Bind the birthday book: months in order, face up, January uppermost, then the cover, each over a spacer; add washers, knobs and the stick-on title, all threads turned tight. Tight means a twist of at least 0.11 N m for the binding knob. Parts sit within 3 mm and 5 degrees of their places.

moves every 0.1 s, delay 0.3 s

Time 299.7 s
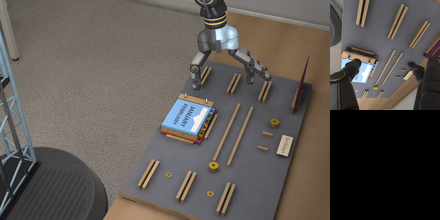C542 R538721531519596481598481501134t500420676i530619662m500578678r470625657e489547565

R527494506489484494500i500503497m500501500
R526494506489484494500
R527493506489484494500
R526493505488484494500
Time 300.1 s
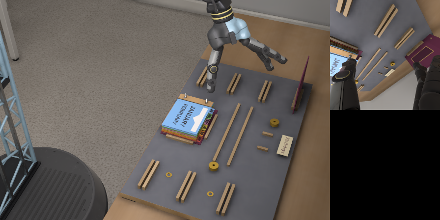C542 R550718533533591474593474526152t500408676i530623658m500591678r470625657e487549575

R526494504487485494500
R526494506487485495500
R526494506487485495500
R525494505487485495500
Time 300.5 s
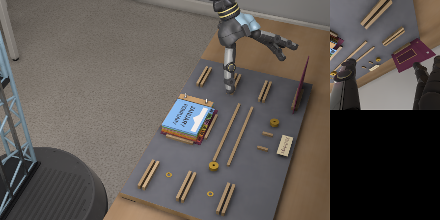C542 R559716535545585471584472547152t500407676i530625657m500591678r470625657e486554585

R524495505487485495500
R525494505487485495500
R525494504486486494500
R525494504486486494500
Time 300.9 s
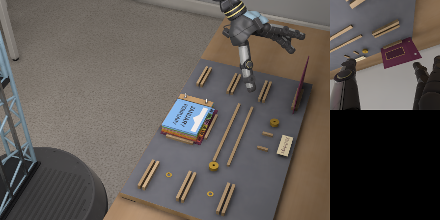C542 R572713538558574467567479571152t500407676i530625657m500591678r470625657e483562596

R523496505487486495500e494527515
R522498503489488496500
R518505500492491497500
R514511499495494497500
